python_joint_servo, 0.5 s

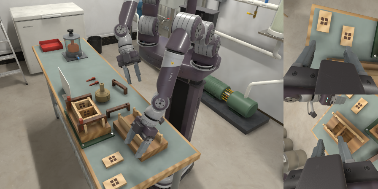R joints -19 -8 55 93 72 32 -80, 413 52 290, 23 61 -76, 66 -67 -34, 36. L joints 8 55 2 101 -64 -13 43, 584 221 124, 49 -13 -86, -25 -97 0, 72. Torso joints 832. Base. Camera 982 615 782, -60 -55 -58, -69 72 3
right.servo_j([-0.333, -0.140, 0.962, 1.626, 1.263, 0.558, -1.403])
right.gripper.move(0.036)
left.servo_j([0.145, 0.958, 0.032, 1.756, -1.113, -0.222, 0.754])
left.gripper.move(0.072)
torso.move(0.832)
base.move(0.000, 0.000, 0.000)

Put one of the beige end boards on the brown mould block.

right.servo_j([-0.332, -0.140, 0.961, 1.625, 1.260, 0.561, -1.405])
left.servo_j([0.194, 1.172, -0.044, 1.573, -1.304, -0.245, 0.901])
